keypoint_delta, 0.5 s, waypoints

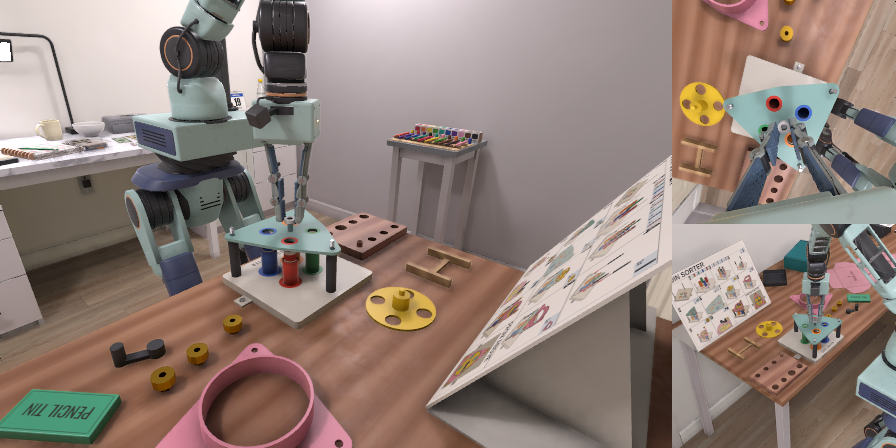R -76 237 595, 0 100 0, -99 0 12, 20. Base. Camera 1153, 1 40 91, 100 -2 0

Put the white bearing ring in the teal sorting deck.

R500513500496499508504499492 B500500500
